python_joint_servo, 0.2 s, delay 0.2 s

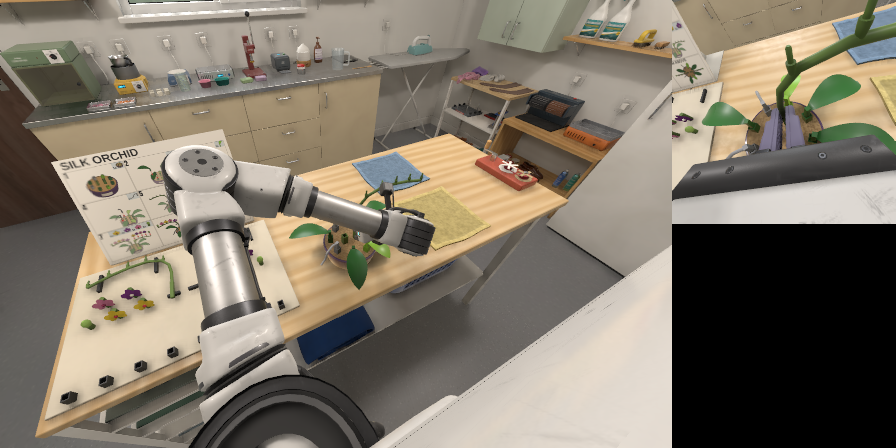R joints -7 107 104 129 134 101 -124, 641 -303 138, 84 0 -54, 0 -100 0, 7. Torso joints 664. Base. Camera 242 -36 607, 62 -31 -72, -45 -89 0
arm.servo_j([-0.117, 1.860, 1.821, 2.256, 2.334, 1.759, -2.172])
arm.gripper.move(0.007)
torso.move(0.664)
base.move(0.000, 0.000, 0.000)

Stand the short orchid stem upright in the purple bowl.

arm.servo_j([-0.110, 1.845, 1.844, 2.251, 2.353, 1.756, -2.182])
arm.gripper.move(0.000)
